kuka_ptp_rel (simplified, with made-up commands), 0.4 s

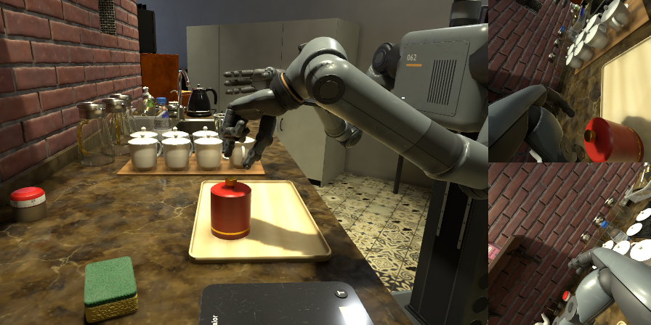R joints 8 26 -25 131 -21 -52 137, 587 -128 290, 74 67 -1, 67 -74 -11, 96, tips 17 -13 122, 29 106 124, 6 107 125, -18 107 121. L joints 36 28 0 84 -127 73 124, 678 164 162, 42 6 -91, -47 87 -16, 30, tips 16 -14 123, 26 -78 125, 6 -43 70, -13 -40 62. Torso joints 602. Camera 816 749 327, -24 -93 -29, -97 25 2

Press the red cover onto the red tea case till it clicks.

R: PTP_REL {A1 0.14, A2 0.04, A3 0.04, A4 0.07, A5 0.16, A6 -0.17, A7 -0.06}
L: PTP_REL {A1 -4.69, A2 2.34, A3 2.85, A4 12.81, A5 1.21, A6 6.36, A7 5.76}
L: GRIP(33.1)
L: SET_thumb({thumb_x 1.3, thumb_y -1.4, thumb_z 0.1})
L: SET_middle({middle_x 0.0, middle_y -0.6, middle_z 2.7})
L: SET_ring({ring_x 0.3, ring_y -0.3, ring_z 1.1})
SET_torso({t1 -1.0})
